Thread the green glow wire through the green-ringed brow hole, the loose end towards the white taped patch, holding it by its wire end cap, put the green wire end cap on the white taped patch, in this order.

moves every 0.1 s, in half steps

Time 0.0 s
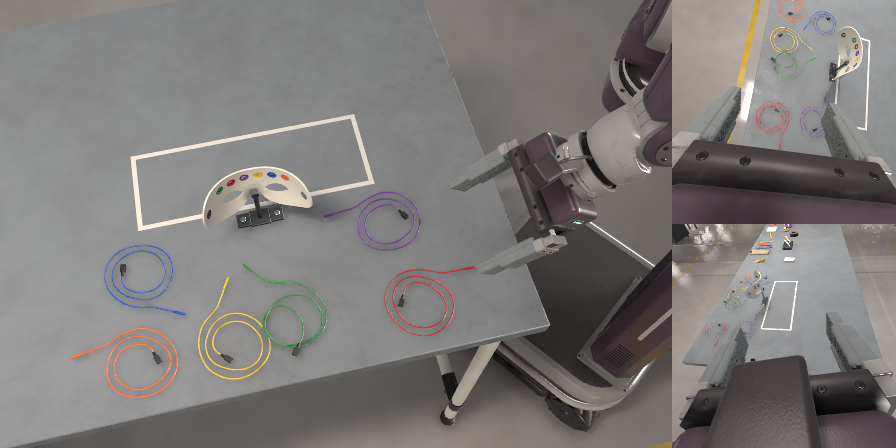C562 R571658465412530464460492592094e633574477 L534676343432573493478489597094e583568364

R502500501 L502498501500500500491
L490506503499502497500
L472518506498506495490
L451534509495512492500
L433546513494516489490
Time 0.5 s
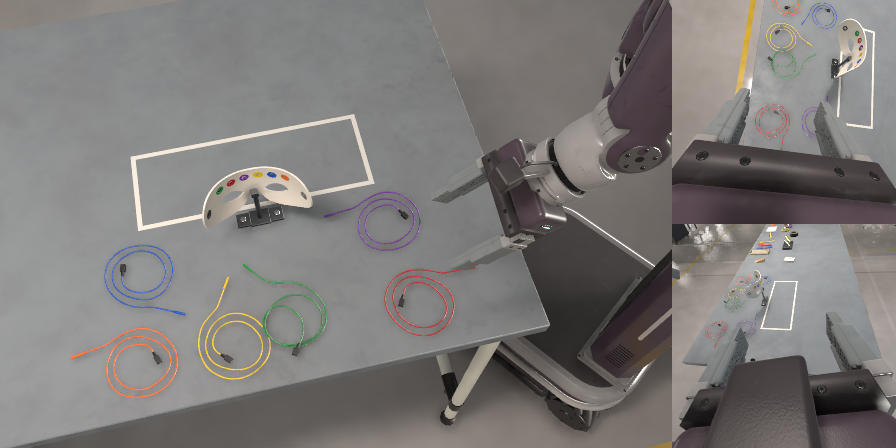C562 R572659465412530464460492592094e633574477 L526682344435576495484493598065e578571362

L421552515494518487500
L416556517494520487491
L416556517492520486500
L416556517492520486490
L416554517493522484500
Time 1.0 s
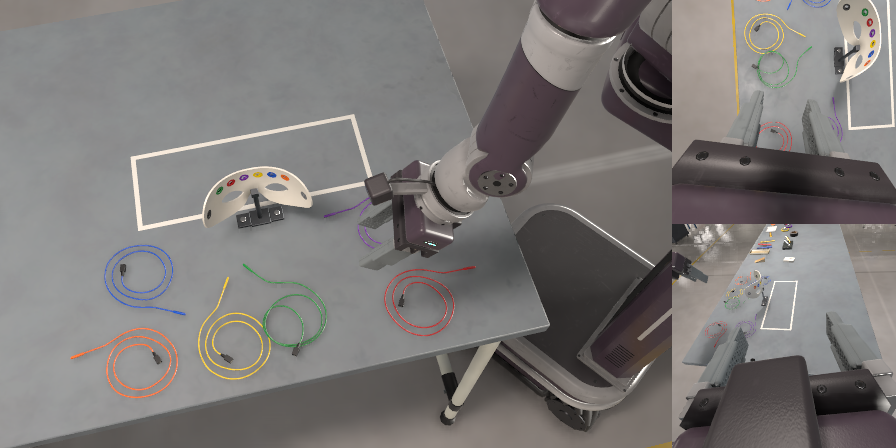C562 R572659465412530464460492592094e633574477 L503697348446584501502500600046e556583360

L418556518494522483491
L419556516493520480500
L420554514491520479500
L433544513493518480490
L454530508495514485500
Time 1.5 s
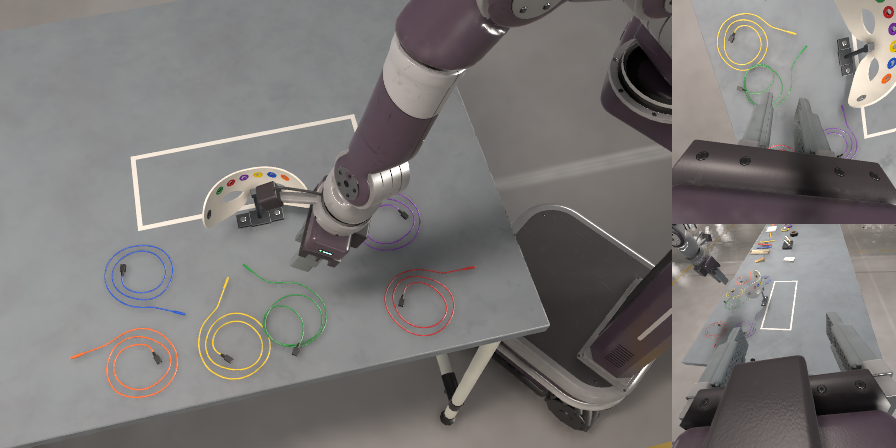C562 R571659465412530464460492592094e633574477 L482712352464593504520504598027e533595360

L468520505495510490500
L473516504495508490500
R504498501 L473518504495506490500
R502498501 L471520504495508490493
L459528506495512485500
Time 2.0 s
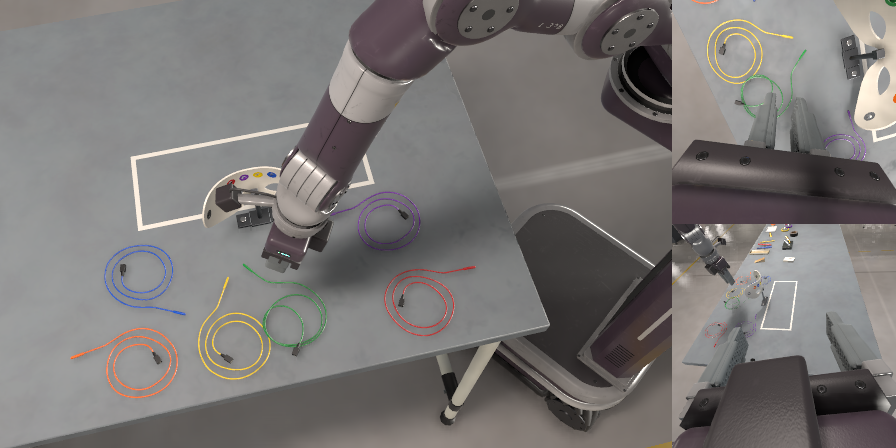C562 R571659465412530464460492592094e633574477 L473718354474597503529505596020e524602363

L448538506493514480500
L448544506493514478500
L458546509493514478500
L474548511495514481500
L488554515496512481500
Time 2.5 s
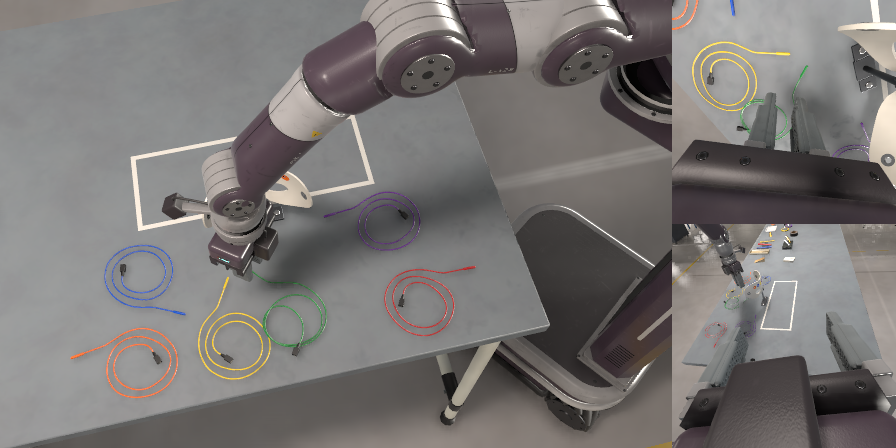C562 R571659465412530464460492592094e633574477 L462731356495600499542503591020e516625367

L499550515498510484500
L508544514498508489500
L509528510500504494500
L505512504
L502500501500500500500
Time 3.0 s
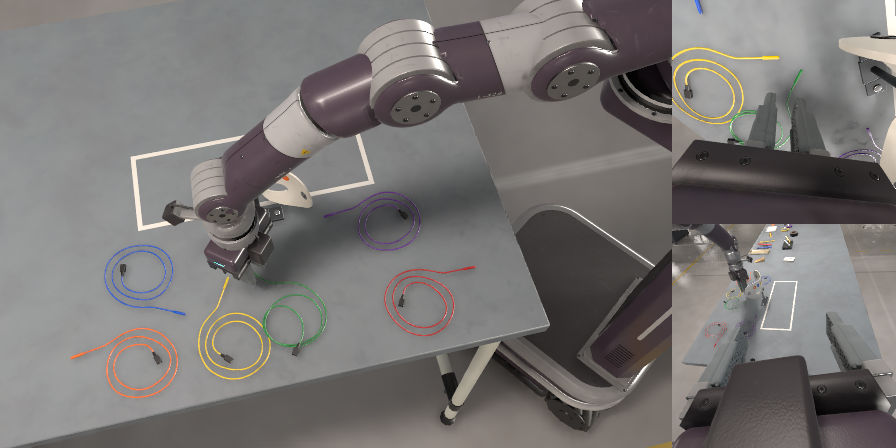C562 R571659465412530464460492592094e633574477 L462739359503600499546500589020e515641370

hold
hold
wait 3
L504494500
hold
hold
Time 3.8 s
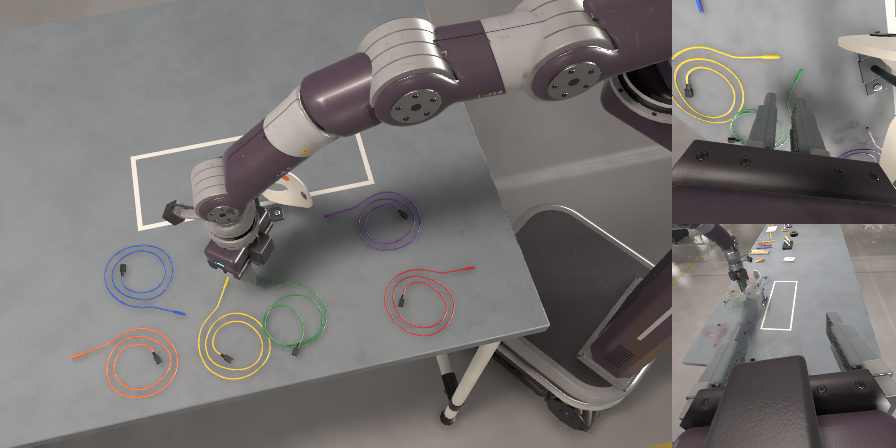C562 R571659465412530464460492591094e633574477 L462739359503600498546500589020e515641370

hold
L500512504
L499528508501498503500
L503534510
L505530510
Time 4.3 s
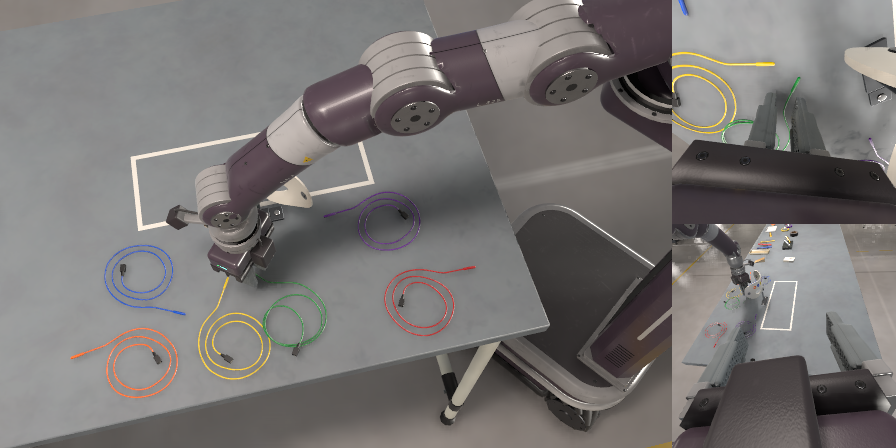C562 R571659465412530464460492592094e633574477 L462745360503600499545500589020e516646371

L505522508
L505516504
L504510501
L504510501
hold
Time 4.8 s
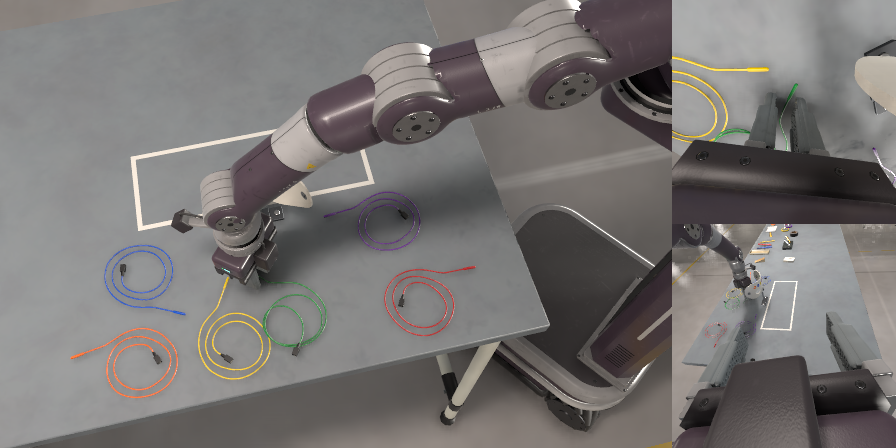C562 R571659465412530464460492591094e633574477 L463749361502600499545500589020e517651371

hold
hold
hold
L502498501500500500480
hold
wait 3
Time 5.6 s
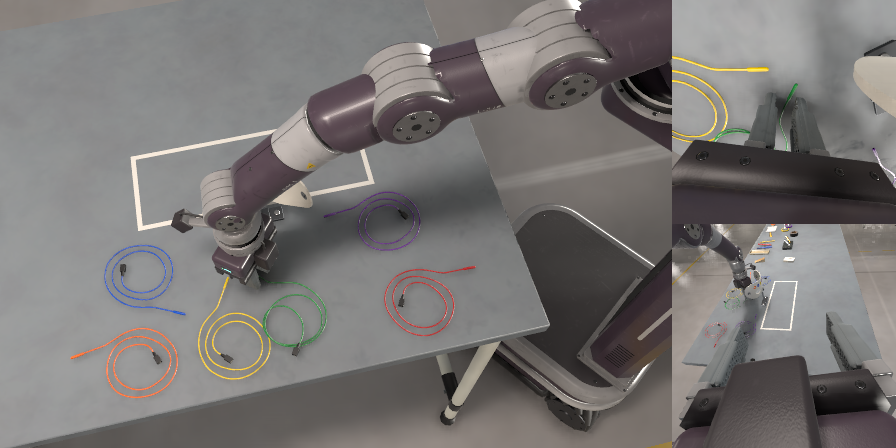C562 R571659465412530464460492592094e633574477 L463749361502600499545500589020e517651371

hold
hold
hold
hold
hold
L497476501503500510500
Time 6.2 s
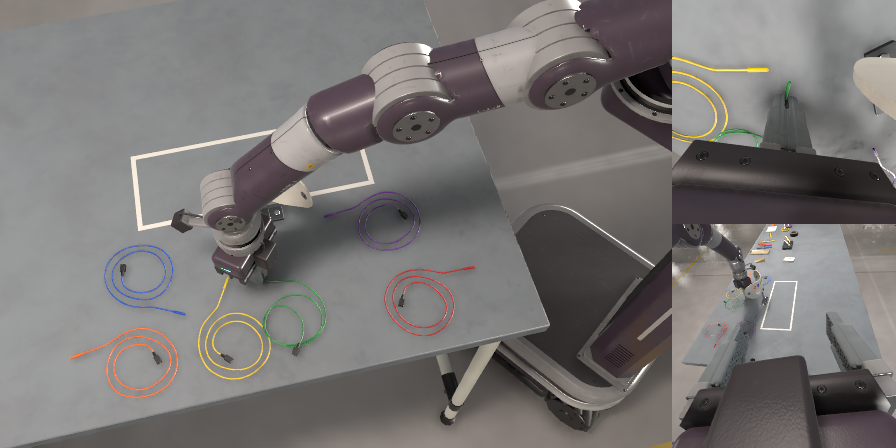C562 R571659465412530464460492592094e633574477 L463749361502600499545500589002e517651371

L493452502506502517500
L488426504510502525500
L486412508511504532500
L483402517512504535500
L478400528512506535500
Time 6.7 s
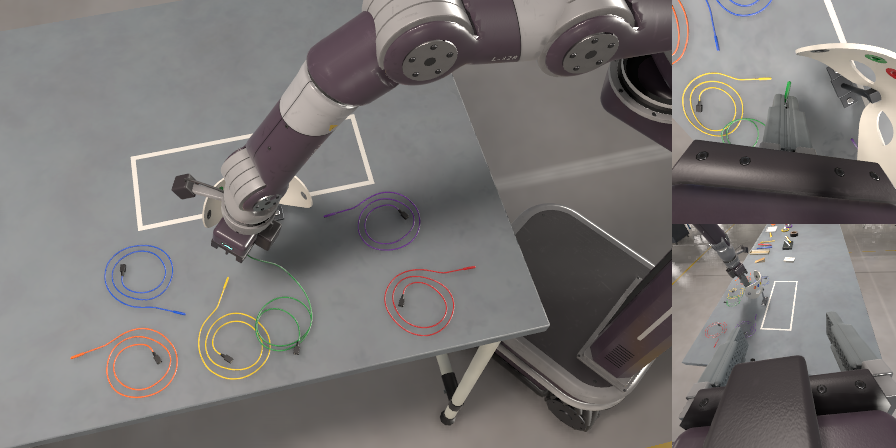C562 R571659465412530464460492591094e633574477 L458727364474596508547505588002e517622369

L475400542510508534500
L474398552510508536500
L474398556508508535500
L472398556508508535500
L471400564507508537500
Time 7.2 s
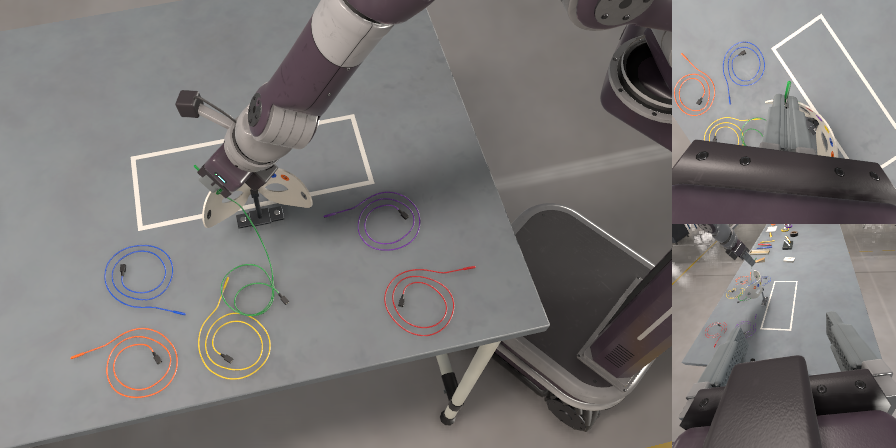C562 R571659465412530464460492591094e633574477 L451701379446582518550515585002e523600374

L471404570506508534500
L468410578503510531500
L469422580502510529500
L473436575500508523500
L478448562499506519500
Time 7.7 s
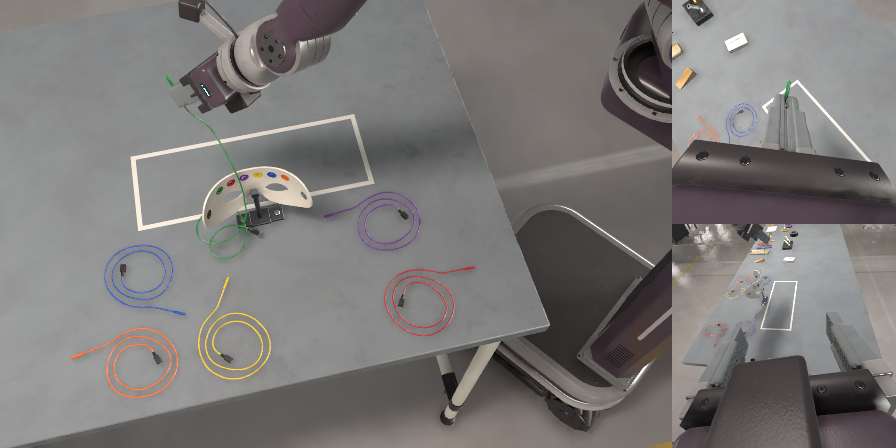C562 R571659465412530464460492592094e633574477 L443680399429566524552526581002e529590384

L485464546499504513500
L492482527498502506500
L498504506494500498500
L505524487493500491500
L511546472489498483500
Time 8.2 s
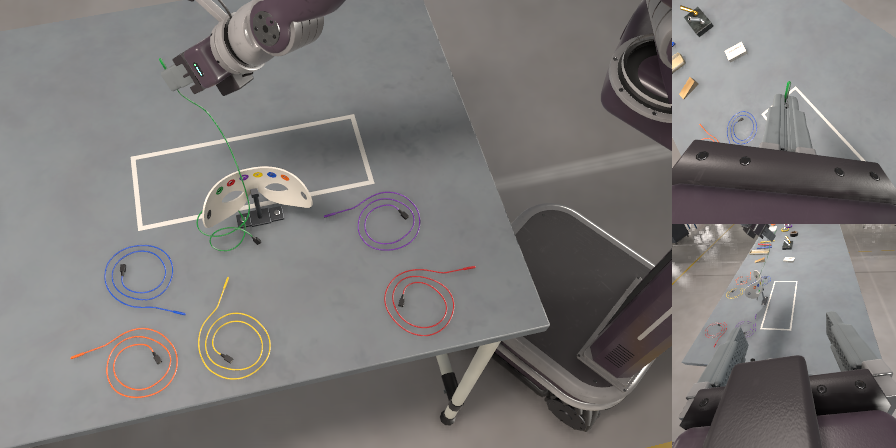C562 R571659465412530464460492592094e633574477 L442681402430568522553529580002e529591388

L515564461484496475500e481530495
L514554465485496477500
L510536474489496485500
L509524482491498490500
L510524485493500491500
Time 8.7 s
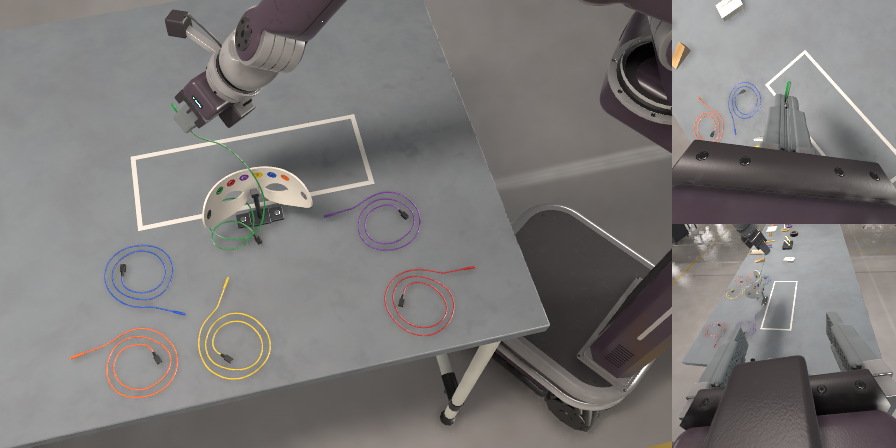C562 R571659465412530464460492592094e634574477 L444694394441580512556530578002e525596387

L510524485494498489500
L509526482494498489500
L509524482494498487500
Re503502497 L511522483492498486500e494520500
L514524482489498485500e500528500
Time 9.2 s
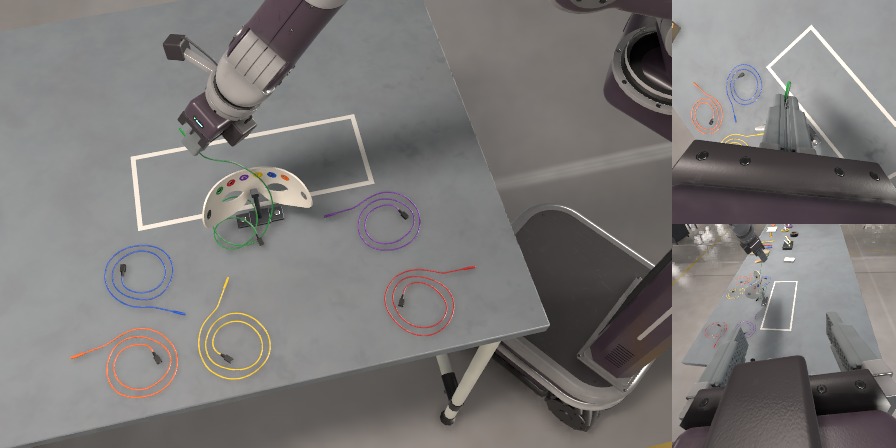C562 R571659465412530464460492591094e631574479 L445702390449586507557529577003e521599386

Re514502486 L517522479488498482500e507518505
L519516469485496479500
L528526460478494472500
L543536455473492464500
L548526454471494463500
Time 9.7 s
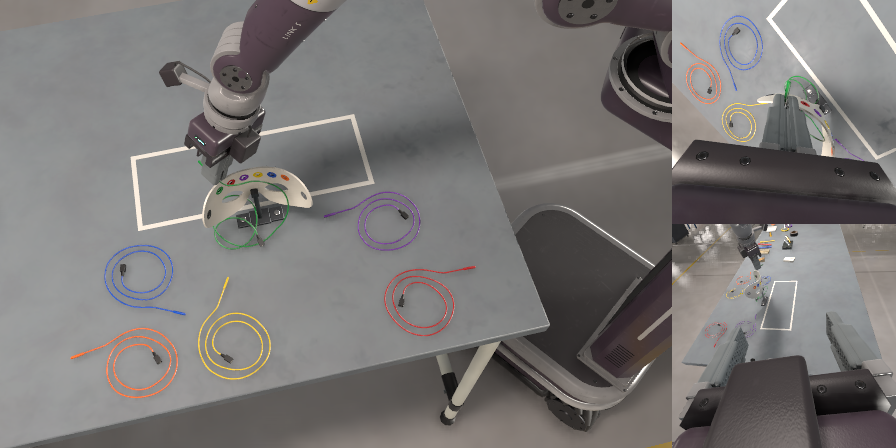C562 R571659465412530464460492592094e633574477 L452709381471595490561527574003e520606386

L543514461475494469500
L532506478485496479500
hold
L507500498
hold
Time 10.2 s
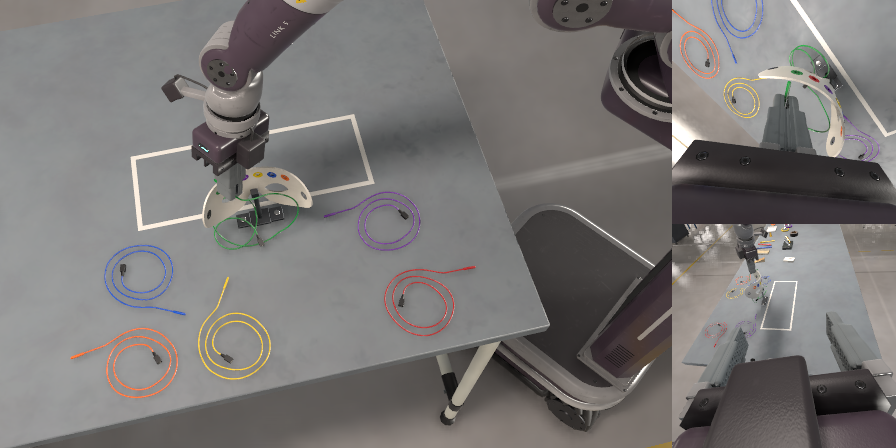C562 R571659465412530464460492592094e633574477 L457711377483597480563526573003e518609387

hold
hold
L507506498506502502500
L510514497510502506500
L508516497513502509500
L504518500515504510500
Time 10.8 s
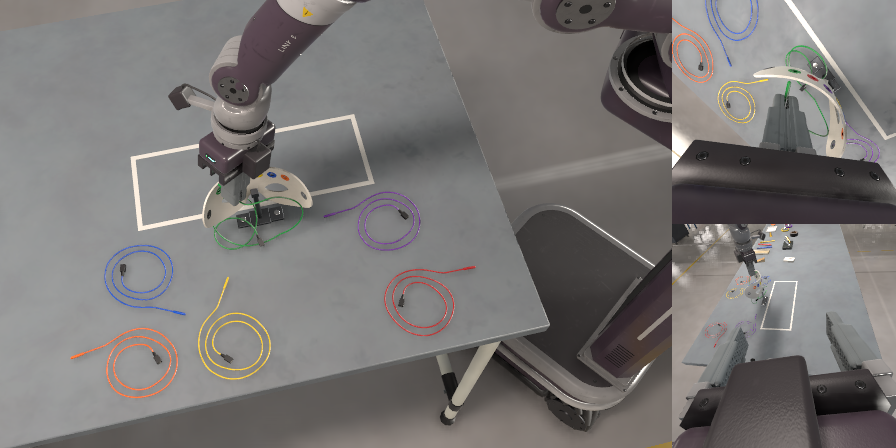C562 R571659465412530464460492591094e633574477 L458714377479597487563524574003e518609385

L504520501518504509500
L502520501518504509500
L500516500512502509500
L502512501
L502508501502500501500
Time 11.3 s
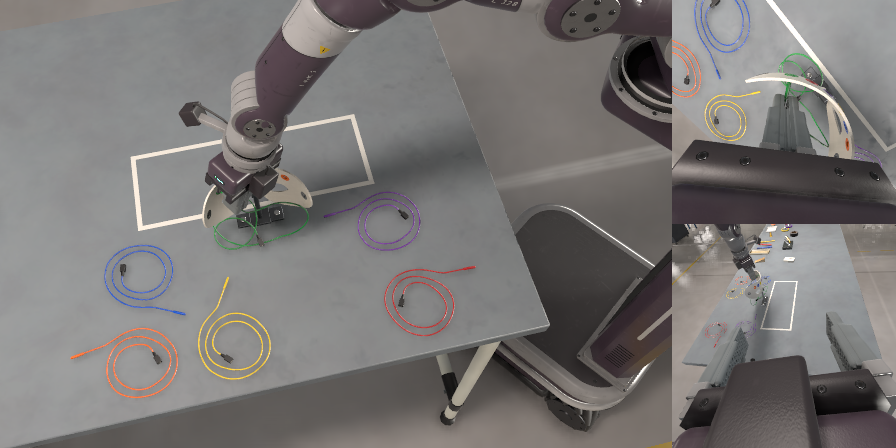C562 R571659465412530464460492591094e633574477 L458719377472596498563520575003e518611380

L501504503502500501500
L498500506
L495496507
L495496509504502501500
L495496509509502505500
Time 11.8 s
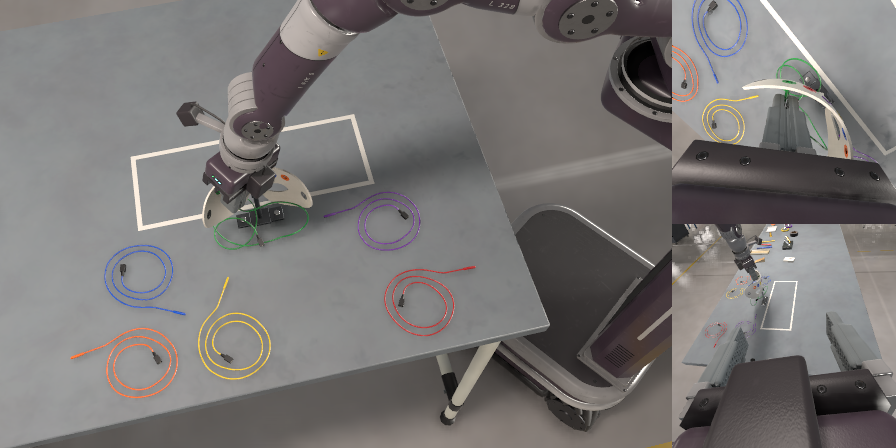C562 R571659465412530464460492591094e633574477 L456720378472596500564518575003e517612380

L495496509514502508500
L495496507518502509500
L496498505516502508500
L497498503512502507500
L499496504510502506500
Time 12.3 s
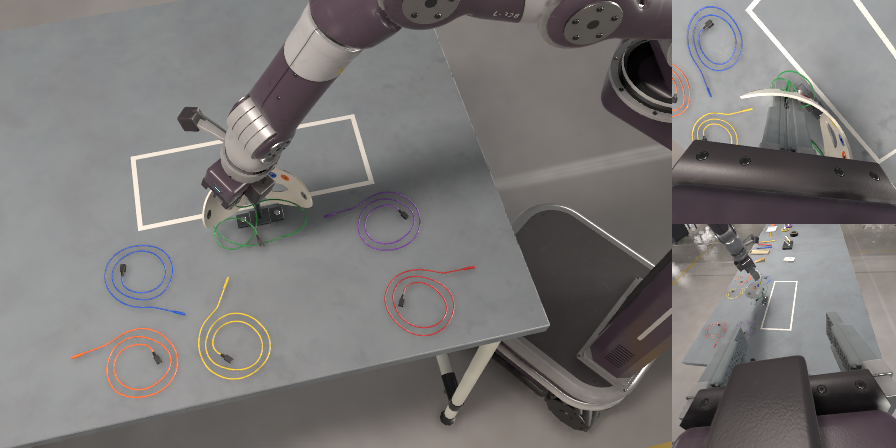C562 R571659465412530464460492591094e633574477 L455720379466593513564513576003e518613377

L500496504511502504500
L501498503515502506500
L501500503518500509500
L501500503516500508500
L499498502512502507500
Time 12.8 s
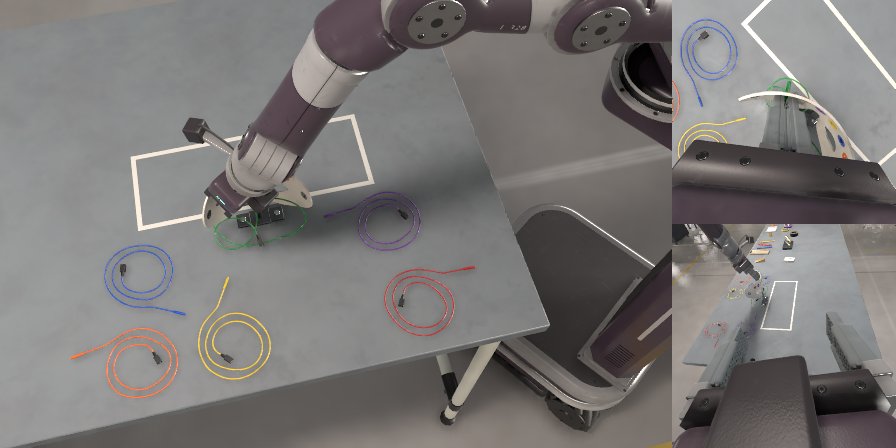C562 R571659465412530464460492591094e633574477 L454720380461588525564506576003e518614372

L499496502507502505500
hold
hold
hold
hold
L502496501500500500510
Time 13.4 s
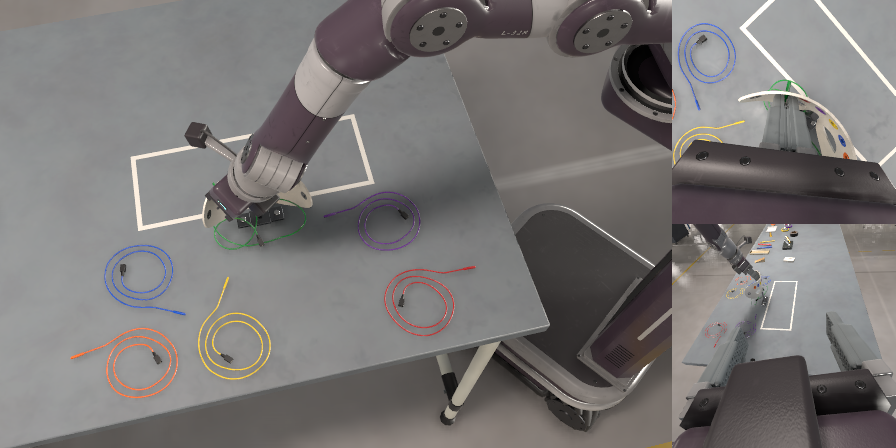C562 R571659465412530464460492592094e633574477 L454721380460587528565505576003e518615371

hold
hold
hold
L498496499499500502512
L501492498
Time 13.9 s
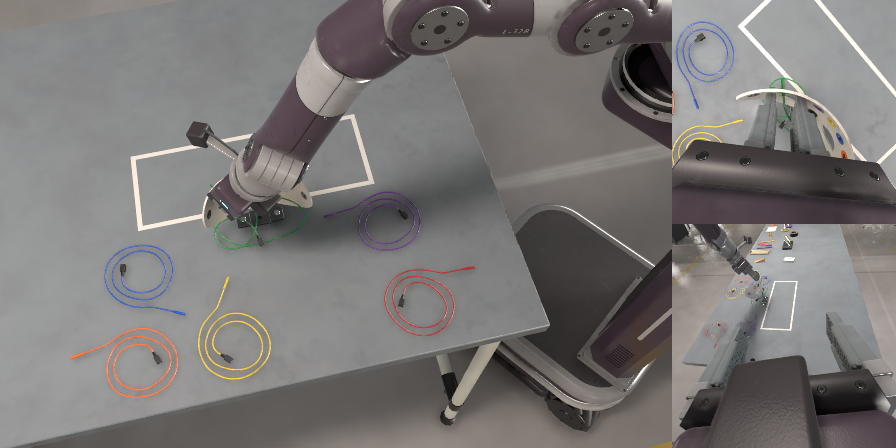C562 R571659465412530464460492592094e633574477 L455720380460587528565505576021e518614371

L501488498501500503510
L501486496
L503484499
L503486499
hold
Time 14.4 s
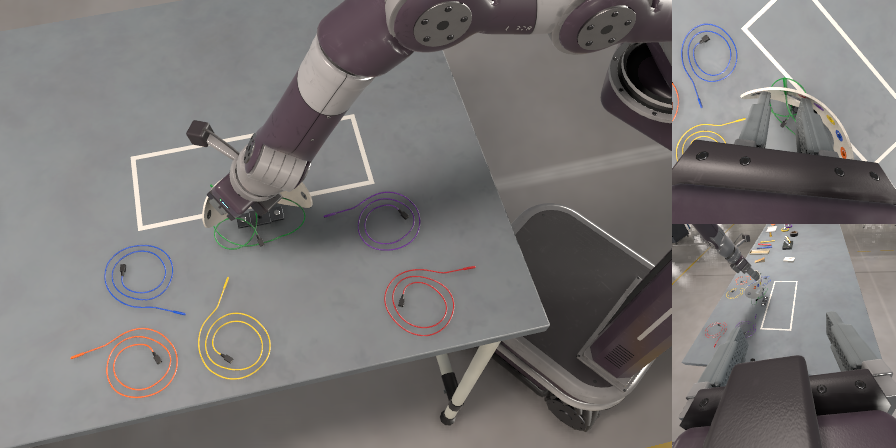C562 R571659465412530464460492591094e633574477 L455718379459587529564505576031e519612370

hold
hold
L506480500488498493500
L509464499475496488500
L507460503473496487500
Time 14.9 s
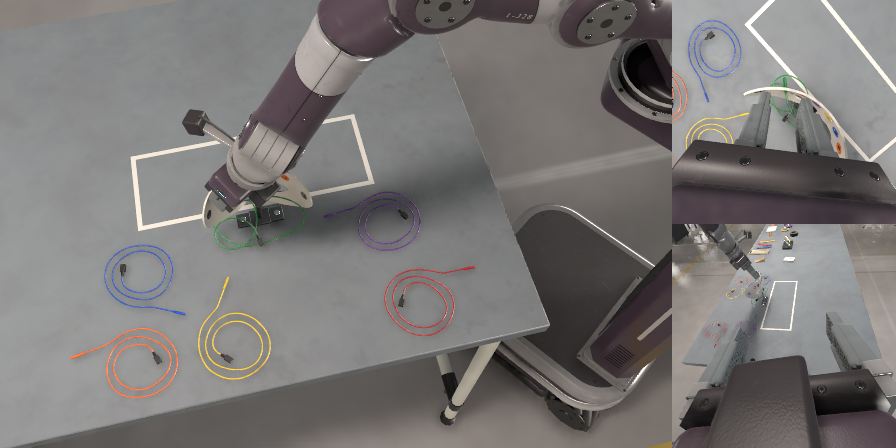C562 R571659465412530464460492592094e633574477 L456715379463591520564509577031e520608374

L504466506473496487500
L497474507472496489500
L490480509474494490500
L483488517470494488500
L476492523466494487496
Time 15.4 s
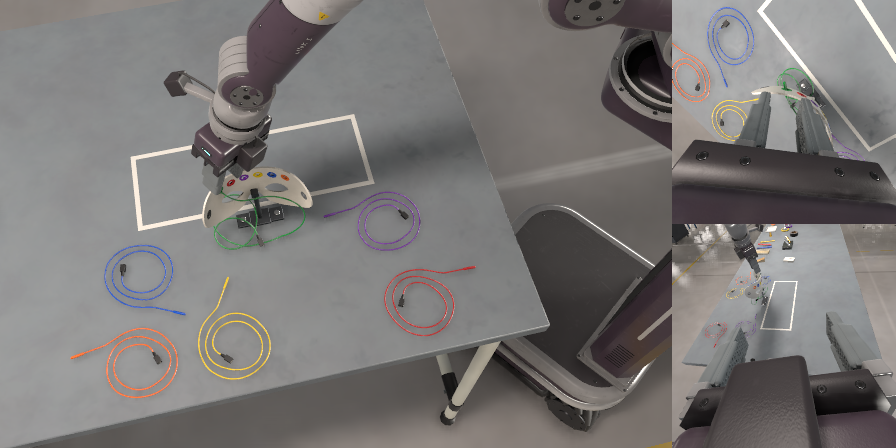C562 R571659465412530464460492592094e633574477 L453709382472596496562521576031e520606385

L475496525465494486500
L476496523468494490500
L483504515475496493500
L493512508484496496500
L498524499492498499500
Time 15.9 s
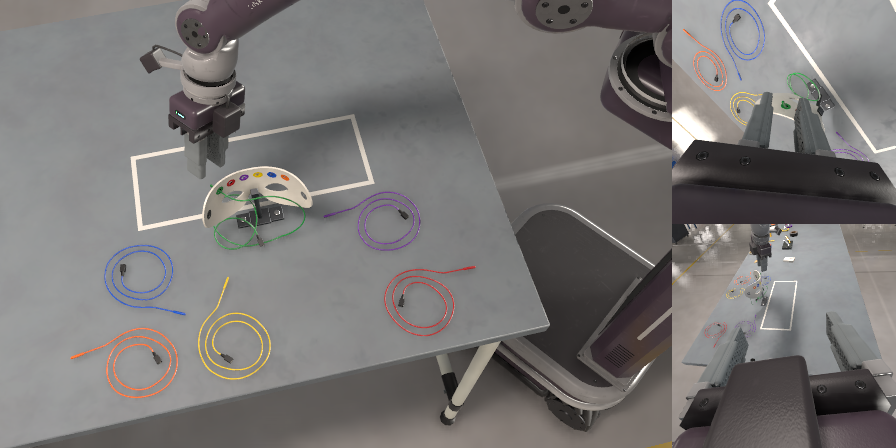C562 R571659465412530464460492592094e633574477 L448710387482594472561533572027e516619395

L503532493
L505530493
L502520494
L502516494500500500500
L502512494
